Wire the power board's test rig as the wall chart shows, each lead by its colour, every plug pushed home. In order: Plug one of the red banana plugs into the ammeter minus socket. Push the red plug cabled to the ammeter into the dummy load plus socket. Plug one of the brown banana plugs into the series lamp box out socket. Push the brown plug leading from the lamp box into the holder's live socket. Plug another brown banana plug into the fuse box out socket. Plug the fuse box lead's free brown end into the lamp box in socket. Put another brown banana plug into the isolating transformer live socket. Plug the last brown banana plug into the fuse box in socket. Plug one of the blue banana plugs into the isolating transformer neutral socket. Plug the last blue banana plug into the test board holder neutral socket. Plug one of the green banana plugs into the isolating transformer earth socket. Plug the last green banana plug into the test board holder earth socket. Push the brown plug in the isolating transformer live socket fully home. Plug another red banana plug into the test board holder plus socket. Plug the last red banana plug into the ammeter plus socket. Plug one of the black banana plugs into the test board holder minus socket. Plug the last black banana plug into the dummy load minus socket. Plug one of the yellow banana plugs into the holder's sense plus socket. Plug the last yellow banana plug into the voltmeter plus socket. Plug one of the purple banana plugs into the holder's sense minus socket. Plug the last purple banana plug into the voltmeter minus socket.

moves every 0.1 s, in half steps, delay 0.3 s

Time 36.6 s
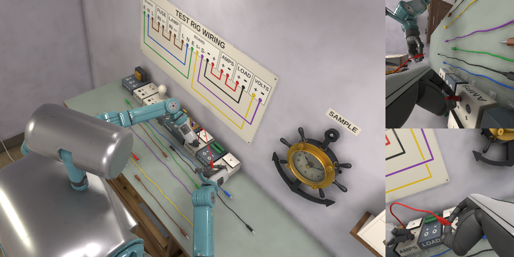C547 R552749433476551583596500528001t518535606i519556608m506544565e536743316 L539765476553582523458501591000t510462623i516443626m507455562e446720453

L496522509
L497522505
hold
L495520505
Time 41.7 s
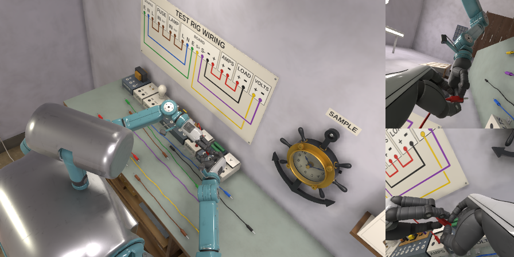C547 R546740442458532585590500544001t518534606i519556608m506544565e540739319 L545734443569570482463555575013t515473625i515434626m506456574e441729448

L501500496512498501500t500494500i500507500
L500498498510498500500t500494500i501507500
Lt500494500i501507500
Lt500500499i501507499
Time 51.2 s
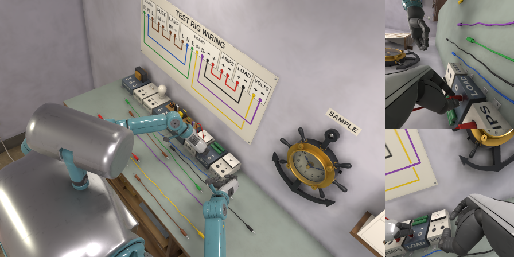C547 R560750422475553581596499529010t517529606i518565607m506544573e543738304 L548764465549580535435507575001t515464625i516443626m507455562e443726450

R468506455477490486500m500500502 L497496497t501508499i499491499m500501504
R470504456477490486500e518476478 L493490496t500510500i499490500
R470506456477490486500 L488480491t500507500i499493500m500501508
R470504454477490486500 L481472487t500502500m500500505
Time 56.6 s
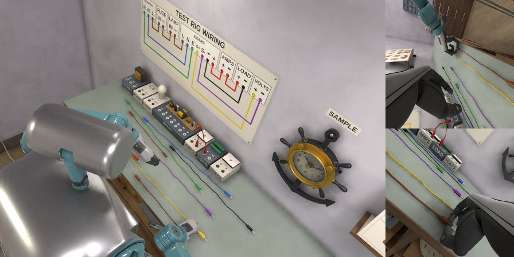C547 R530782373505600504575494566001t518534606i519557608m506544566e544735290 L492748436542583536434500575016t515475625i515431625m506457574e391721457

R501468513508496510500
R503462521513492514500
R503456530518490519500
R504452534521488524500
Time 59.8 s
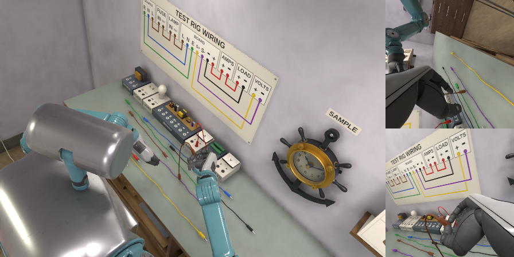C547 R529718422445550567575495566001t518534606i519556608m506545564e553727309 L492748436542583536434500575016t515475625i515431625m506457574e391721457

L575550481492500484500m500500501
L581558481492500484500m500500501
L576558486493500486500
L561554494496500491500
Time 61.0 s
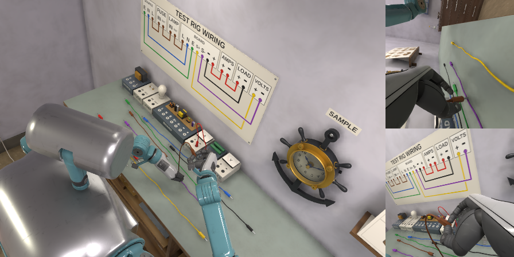C547 R529718422445550567575494566001t518534606i519556608m506545564e553727309 L520770433554578531435515575012t515472625i515434625m506457575e409739447

L500500500499500498500t500493500i500505500
hold
Lt500493500i500505500
Lt500494500i501505500
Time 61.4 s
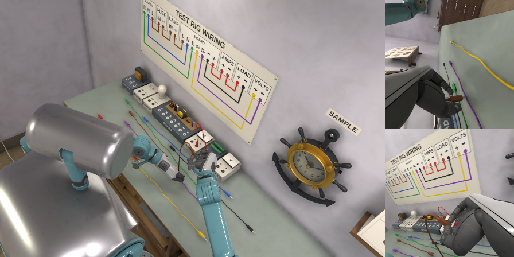C547 R529718422445550567575495566001t518534606i519556608m506545564e553727309 L521771434554578530436515575012t515472625i515434625m506457575e410739447

Lt500494500i501505500
Lt500494500i501505500
Lt500496498i500504498m500500499
Lt501492496i501509496m500500497
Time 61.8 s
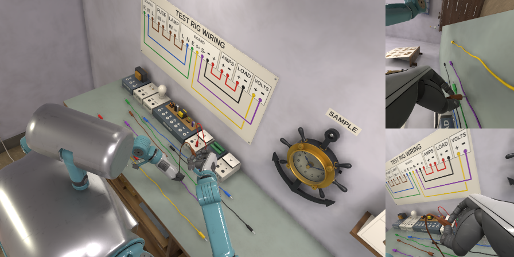C547 R529718422445550567575495566001t518534606i519556608m506545564e553727309 L521771434555578530436516575001t515464625i516440626m506457575e409739447

Lt502487494i502513495
Lm500500497
Lm500500497
Lt501488496m500500497
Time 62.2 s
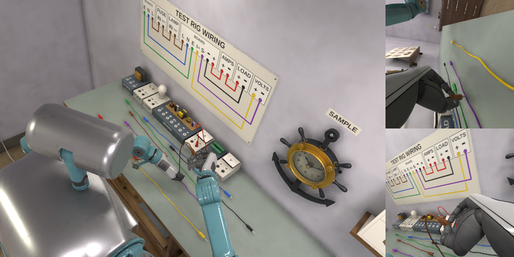C547 R529718422445550567575495566001t518534606i519556608m506545564e553727309 L521771434555578530436516575000t515463624i516441625m506457573e409739447

L500498500m500500497
Rt500504498i501497499 L500488500
L500474500m500500497
L500454502
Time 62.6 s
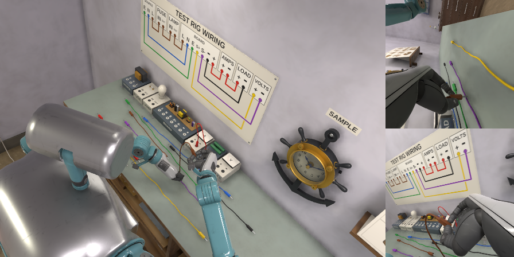C547 R529718422445550567575495566001t518534606i519556608m506545564e553727309 L521771434555578530436516575000t515462624i516441625m506456569e409739447

L500436502m500500497
L500428500
L500432498m500500497
L500448500
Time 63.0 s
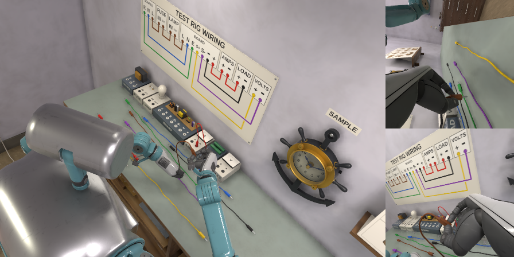C547 R529718422445550567575495566001t518535606i519556608m506545564e553727309 L520764434555578530436516575000t515462624i516441625m507456566e410737448

L500464500
L500482500m500499499
hold
hold
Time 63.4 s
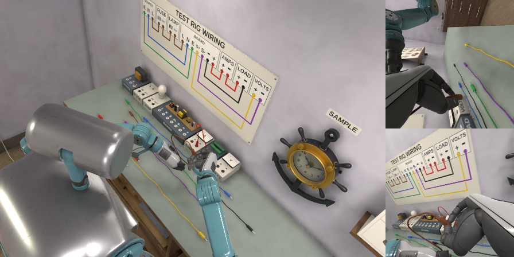C547 R529718422445550567575495566001t518535606i519556608m506545564e553727309 L520751434555578530436516575000t515462624i516441625m507456563e412734452

B500501500
B500506500
B500515500
B499525500
B499536500
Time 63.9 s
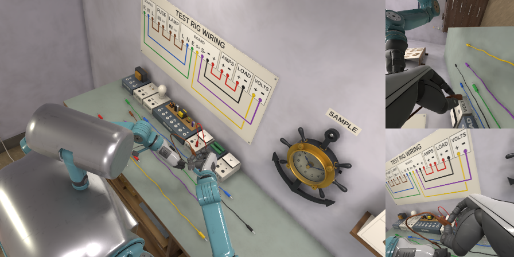C547 R529718423445550567575495566001t518535606i519556608m506545564e553727309 L520750434555578530436516575000t515462624i516441625m507455563e413733452

B500545500
R498500501 B500552500
B499558500
B499562500
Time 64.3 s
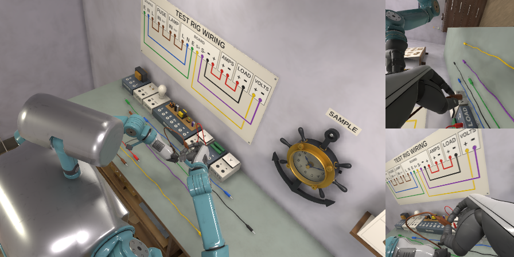C547 R521718432445550567575494566001t518535606i519556608m506545564e546727317 L512750443555578530436516575000t515462624i516441625m507455563e406733460

B499565500
B499566500
B499565500
B500562501
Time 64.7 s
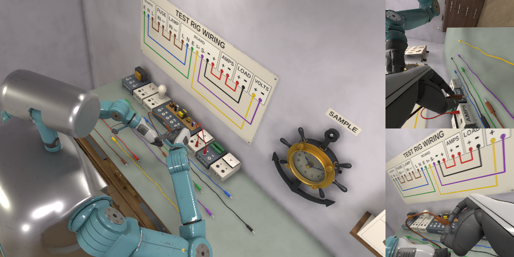C547 R503718451445550567575494566001t518535606i519556608m506545564e529727336 L494750463555578530436516575000t515462624i516441625m507455563e389733479

B500558501
B499552500
B499545500
B500536500
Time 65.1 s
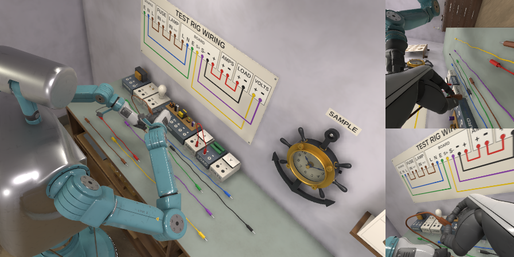C547 R484718473445550567575494566001t518535606i519556608m506545564e510727357 L475750484555578530436517575000t515462624i516441625m507455563e369733500

B500526500
B500516500
B500507500
hold
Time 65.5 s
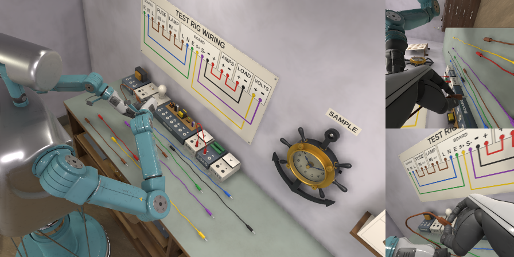C547 R471718487445550567575494566001t518535606i519556608m506545564e496727373 L462750498555578530436517575000t515462624i516441625m507455563e356733516

hold
hold
hold
hold
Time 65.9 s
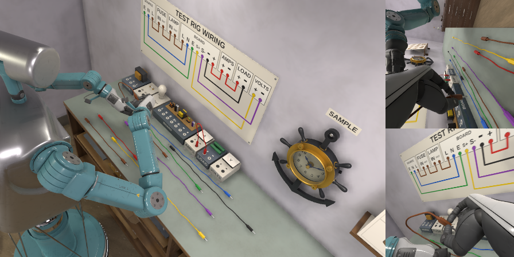C547 R470718489445550567575495566001t518535606i519556608m506545564e493727376 L461750500555578530436516575000t515462624i516441625m507455563e353733519

hold
R506506501500502500500 L506500510501500502500
R512514503500506500500 L511500523
R519526505500510502500 L519502542502500507500
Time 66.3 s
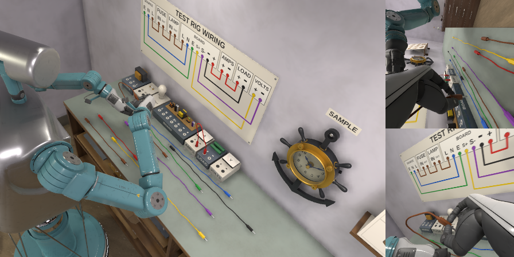C547 R470718489445550567575495566001t518535606i519556608m506545564e493727376 L461750500555578530436516575000t515462624i516441625m507455563e353733519

R527534509500514502500 L525504558504500509500
R534542511500516502500 L532504570506500510500
R538546511498518501500 L535504576506500510500
R538548511498520501500 L536502579505500512500
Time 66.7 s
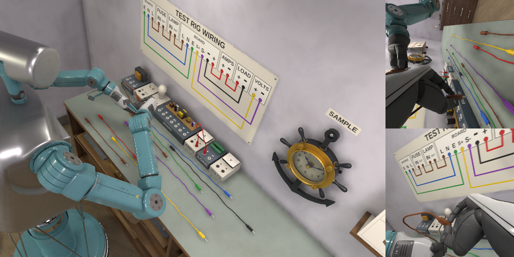C547 R473722490448550570578495562001t518535606i519556608m506545564e492729375 L464750507552579531435513575000t515462624i516441625m507455563e355731520

R538548511500520502500 L537504577505500512500
R538548511500520502500 L535506566506500510500
R538548511500520502500 L534510556505500505500
R538546511500520502500e480518507 L534514545503498503500
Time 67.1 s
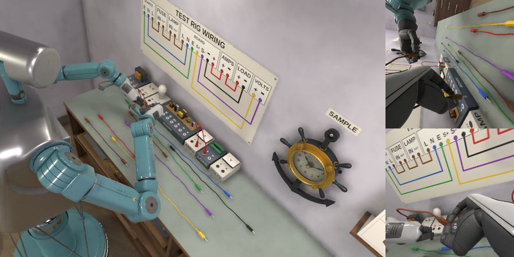C547 R481732493457550575586497551001t518535606i519556608m506545564e488734375 L471751523546582534435505575000t515462624i516441625m507455563e364726524

R536546511498518501500e481516510 L532518537
R534544511498518501500e478518513 L530518528
R531540510500516502500 L527516523
R523528508500512500500t500503499i500496498 L520510517
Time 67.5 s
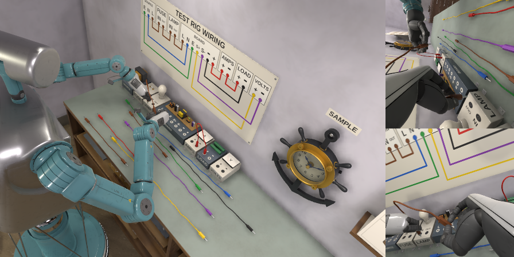C547 R490742495467550580592499538001t518535606i519556608m506545564e483739376 L478754535542583537434500575000t515462624i516441625m507455563e374722524

R513518505500508500500 L514506512
R506508501
R502502500
L500500500
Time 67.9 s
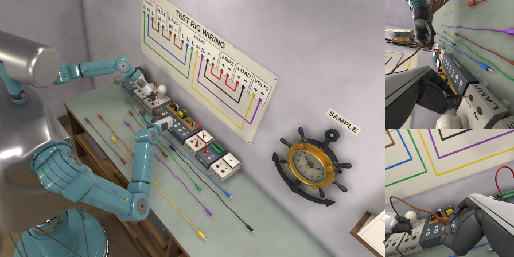C547 R496749497475550583596500529001t518535606i519556608m506545564e479742379 L483757539542583537434500575000t515462624i516441625m507455563e381720522

hold
L500502500
R500500500 L498506501497500497500
L497510505493500494500
L497512505493500494500
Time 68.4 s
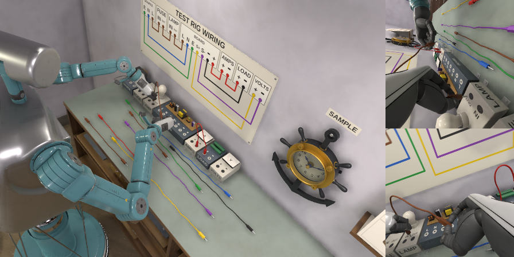C547 R496750497476550583596500528001t518534606i518556608m506545564e478743379 L484757539542583537434500575000t515462624i516441625m507455563e382720521

L499512504495500495500
L500512502497500497500
L500512500
L500510500
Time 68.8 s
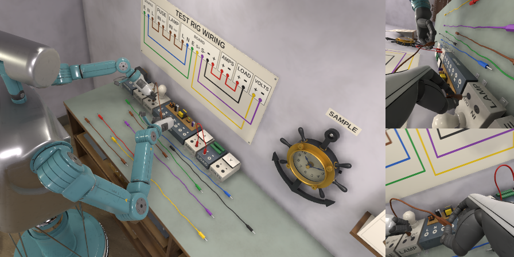C547 R496750497476550583596500528001t518534606i518556608m506545564e478743379 L483759540545583534434505575000t515462624i516441625m507455563e381721521

L500506500
L498504500
Li502513495
hold
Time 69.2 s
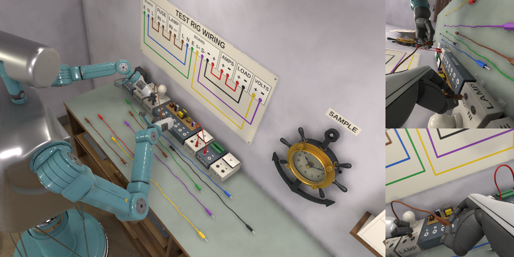C547 R496750497476550583596500528001t518534606i518556608m506545564e478743379 L483761540546583533434507575000t515462624i516441625m507455563e381722520

hold
Lt501483494i503518493
L500504500500500498500t502480492i504521491
Lt502479492
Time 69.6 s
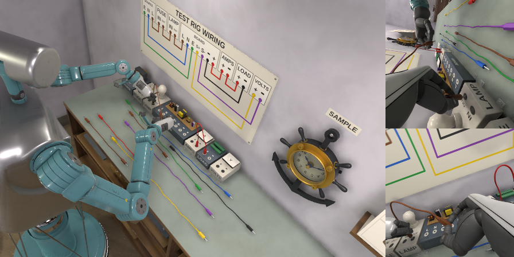C547 R496750497476550583596500528001t518534606i518556608m506545564e478743379 L483761540546583533434507575000t515462624i516442625m507455563e381723520

Li504521491
L500506502
L498512501
L498518501
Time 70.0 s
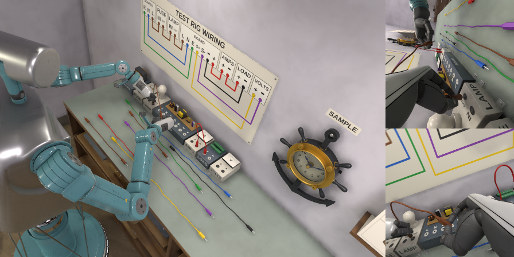C547 R496750497476550583596500528001t518534606i518556608m506545564e478743379 L483762540547582533434507575000t514462624i516442625m507455563e381723520

L495518503
L493522504
L493524504500500502500
L495526505
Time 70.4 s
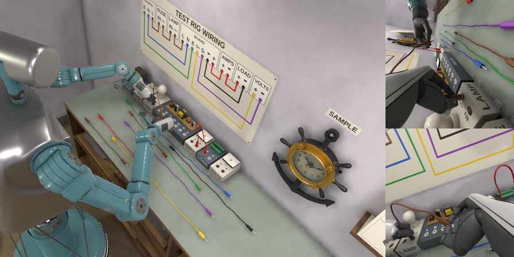C547 R496750497476550583596500528001t518534606i518556608m506545564e478743379 L483763540547582533434508575000t514462624i516442625m507455563e380724520

L495524505t505481493
L495522503
L495522503
hold
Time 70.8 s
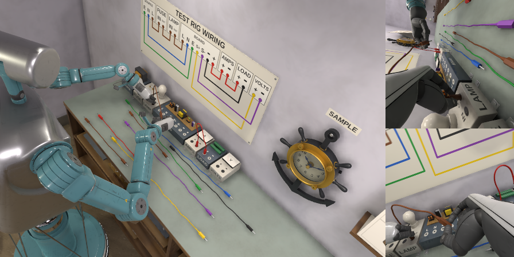C547 R496750497476550583596500528001t518534606i518556608m506545564e478743379 L483765540548582533434508575000t512461624i516441625m507455563e380724519

hold
L497514503t507481493
L498506501
L500500502
L501496502
L500494502
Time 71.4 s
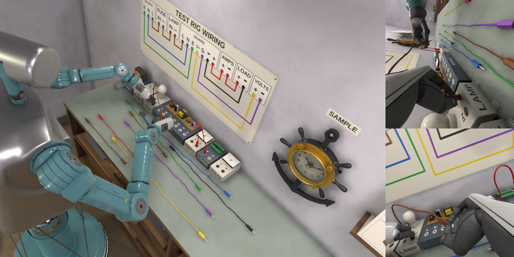C547 R496750497476550583596500528001t518534606i518556608m506545564e478743379 L483765540547582533434508575000t512461624i516441625m507455563e380725519

L500496502
hold
hold
L500498500t504485494i503517493
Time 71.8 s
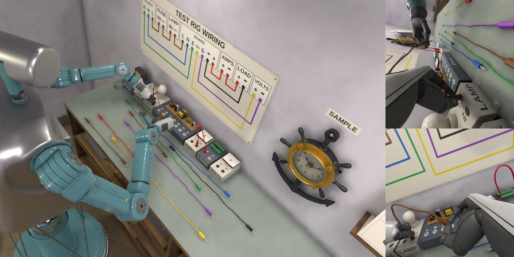C547 R496750497476550583596500528001t518534606i518556608m506545564e478743379 L483764540546582533434507575000t514461624i516441625m507455563e381724519

L500500500t502495498i501506498
Lt500501500i500499500
R500500502 Lt500501500i499499500
R496492507504496501500 Lt500501500i499498500
R490484516509490504500 Lt500502500i499498500
R483472529517484508500 L497494497t500507500i500495500m500500502
R476464537522480510500 L491484494t501509500i500493500
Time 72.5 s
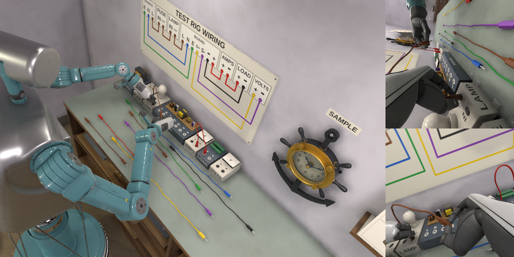C547 R496750498476550583596500528001t518534606i518556608m506545564e478743379 L483764540546582533434507575001t514464624i516439625m507455563e381724519

R477466534523482508500 L482472489t501507500i500496500m500501507
R483474527517486506500 L478460482498502500500i500499500m500500506
R490484514509492504500 L480450472493504496500i499501500m500500506
R497494505 L484442465487508493500m500500502
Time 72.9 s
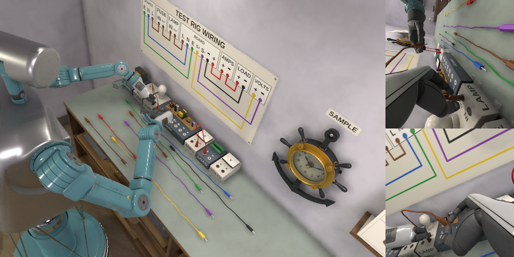C547 R492743504463537585592500539001t518534606i518556608m506545564e480741382 L482762539546582533434507575011t515471624i516433625m507455564e379724520

L493436455480512489500m500500502
L496432448475516486500m499500502
L499432444473518483500
L499430444471518483500m500500502
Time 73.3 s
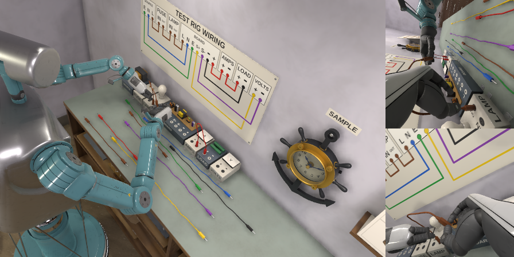C547 R490740507458531585590500544001t518534606i518556608m506545564e481740384 L478751533551582526438514577013t515473624i515433625m507456571e373724523

L501432445471518483500m500500502
L505438446473518483500
L514458452479514487500
L525482459485510492500
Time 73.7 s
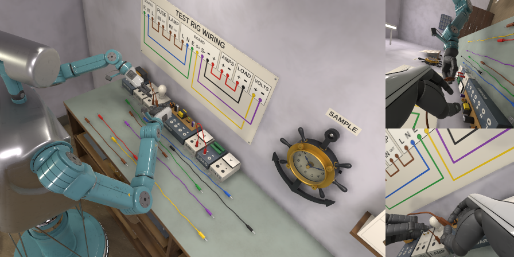C547 R490740507458531585590500544001t518534606i518556608m506545564e481740384 L478736520562578502450537579013t515473624i515433625m506456573e372724522

L532508469491506496500
L536522478
L532528487e521500489
L524522494
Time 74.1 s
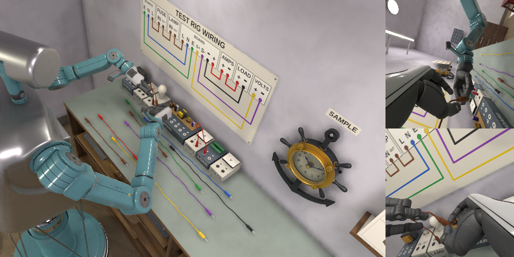C547 R490740507458531585590500544001t518534606i518556608m506545564e481740384 L482728510568572486461551577013t515473624i515433625m506456574e377726520

L515516498
L509512498
hold
hold
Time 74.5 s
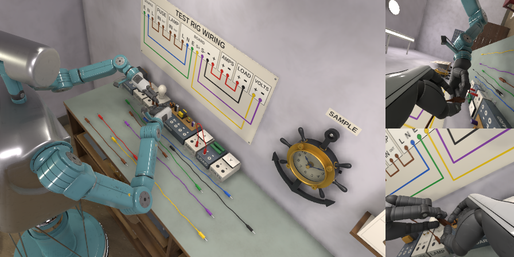C547 R490740507458531585590500544001t518534606i518556608m506545564e481740384 L488733507568572485462552576013t515473624i515433625m506456574e382726517

L500500500
hold
Lt500498500i500503500
L500500500503500503500t500496500i500505500
L500500500505500503500t500496500i500505500
Lt500496500i501506500
Lt500496500i501506500
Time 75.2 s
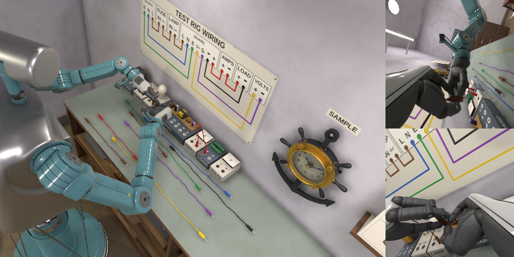C547 R490740507458531585590500544001t518534606i518556608m506545564e481740384 L489734507568572485462552576012t515472624i515434625m506456574e383726516

Li501506500
Lt500496500i500506500
Lt500499500i500503499
Lt500494498i501507497m500500499
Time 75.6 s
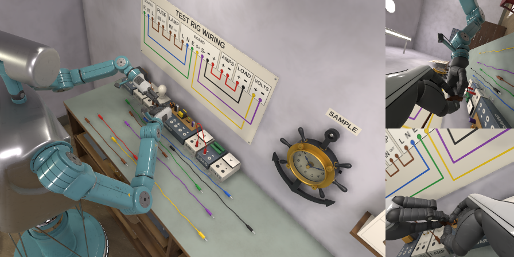C547 R490740507458531585590500544001t518534606i518556608m506545564e481740384 L489734507567573487461550578004t515467624i516441626m506456574e383726517

Lt501489496i502511495m500500497
Lt501487495i502512495
Lt501487496i502512496m500500497
Lm500500497
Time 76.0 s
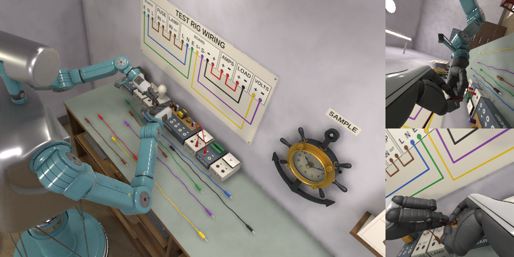C547 R490740507458531585590500544001t518534606i519556608m506545564e481740384 L489734507567573487461550578002t515467624i516444626m506456574e383726517

Rt500502499 Lm500500497
Rt500501500i500499500 Li502513495m500500497
Rt500499500i500501500
Rt500498500i500502500 Lt501488496m500500497
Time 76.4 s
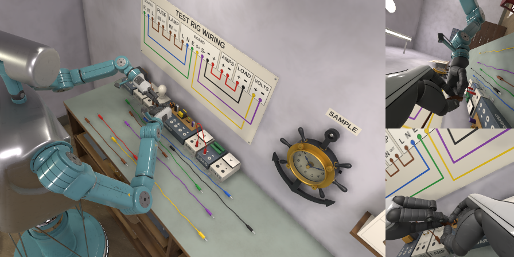C547 R490740507458531585590500544001t518534606i519556608m506545564e481740384 L489734507567573487461550578000t515465624i516444625m506456570e383726517

Rt500498500i500502500
Rt500496500i499505500m500500502
Rt500493501i499509499m500499505 Lm500500497
Rt500495500m500499507
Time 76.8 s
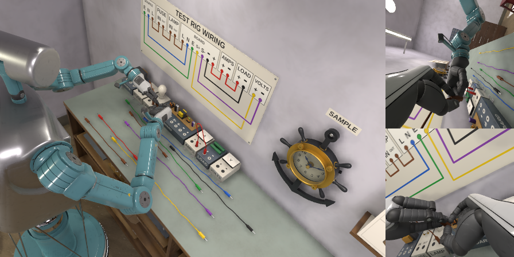C547 R490740507458531585590500544003t518533606i518557608m506545564e481740384 L489734507567573487461550578000t515465624i516444625m506456567e383726517

Rt500498500m500500506
Rm500500505
hold
hold
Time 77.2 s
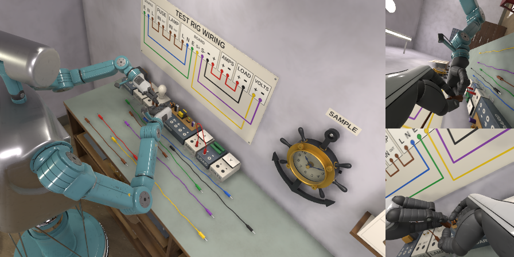C547 R490740507458531585590500544012t517527607i518565608m506544569e481740384 L489734507567573487461550578000t515465624i516444625m506455564e383726517

Rm500500501
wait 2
R500500498
R503498495
R508496485 L500502502501500502500
R514496477498500500500 L499504504503498503500
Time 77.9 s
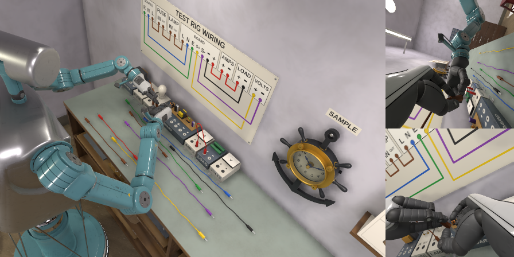C547 R490740507458531585590500544013t518527607i517567607m506543574e481740384 L489734507567573487461550578000t515465624i516444625m506456563e383726517

R524502463495504497500 L498512508509494504500
R535512451491510496500e515492456 L495520513517492508500
R542528445483514494500e509496455 L491526518521488513500
R547538444479518493500e504500460 L490532524525484516500
